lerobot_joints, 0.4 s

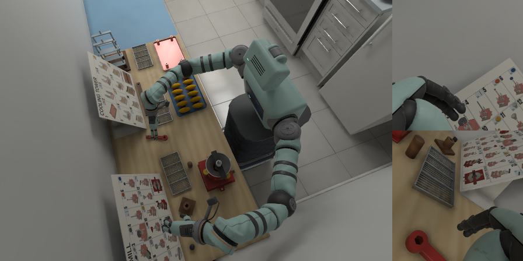R joints 82 38 -41 71 107 -87 1, 650 -73 69, 0 0 -100, 42 91 0, 81, tips 12 -11 103, 18 88 104, 3 89 105. L joints 93 77 -33 63 121 -89 36, 658 383 340, 20 -37 -91, -97 8 -24, 32, tips 13 -17 104, 18 -61 105, 4 -62 106. Torso joints 148. Base. Camera 569 398 1047, -11 -37 -92, -94 34 -3
{"right_j1.pos": 81.7, "right_j2.pos": 38.2, "right_j3.pos": -40.9, "right_j4.pos": 70.6, "right_j5.pos": 107.4, "right_j6.pos": -86.7, "right_j7.pos": 0.7, "right_grip.pos": 100, "right_thumb_x.pos": 12.4, "right_thumb_y.pos": -10.6, "right_thumb_z.pos": 103.1, "right_index_x.pos": 17.7, "right_index_y.pos": 88.4, "right_index_z.pos": 104.5, "right_middle_x.pos": 3.3, "right_middle_y.pos": 89.5, "right_middle_z.pos": 105.2, "left_j1.pos": 92.8, "left_j2.pos": 77.2, "left_j3.pos": -33.1, "left_j4.pos": 63.5, "left_j5.pos": 121.2, "left_j6.pos": -88.6, "left_j7.pos": 35.8, "left_grip.pos": 40, "left_thumb_x.pos": 12.7, "left_thumb_y.pos": -16.7, "left_thumb_z.pos": 104.5, "left_index_x.pos": 17.9, "left_index_y.pos": -61.3, "left_index_z.pos": 105.3, "left_middle_x.pos": 3.5, "left_middle_y.pos": -62.0, "left_middle_z.pos": 105.5, "t1.pos": 148.1, "forward.pos": 0.0, "left.pos": 0.0, "turn_left.pos": 0.0}

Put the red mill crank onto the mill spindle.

{"right_j1.pos": 80.9, "right_j2.pos": 34.2, "right_j3.pos": -41.5, "right_j4.pos": 65.7, "right_j5.pos": 104.1, "right_j6.pos": -83.5, "right_j7.pos": -3.3, "right_grip.pos": 68, "right_thumb_x.pos": 12.6, "right_thumb_y.pos": 9.2, "right_thumb_z.pos": 104.2, "right_index_x.pos": 17.7, "right_index_y.pos": 75.2, "right_index_z.pos": 104.9, "right_middle_x.pos": 3.3, "right_middle_y.pos": 74.1, "right_middle_z.pos": 105.2, "left_j1.pos": 92.8, "left_j2.pos": 77.2, "left_j3.pos": -33.1, "left_j4.pos": 63.5, "left_j5.pos": 121.2, "left_j6.pos": -88.7, "left_j7.pos": 35.8, "left_grip.pos": 40, "left_thumb_x.pos": 12.8, "left_thumb_y.pos": -16.0, "left_thumb_z.pos": 104.5, "left_index_x.pos": 17.9, "left_index_y.pos": -61.3, "left_index_z.pos": 105.3, "left_middle_x.pos": 3.6, "left_middle_y.pos": -62.0, "left_middle_z.pos": 105.5, "t1.pos": 148.1, "forward.pos": 0.1, "left.pos": 0.0, "turn_left.pos": 0.0}
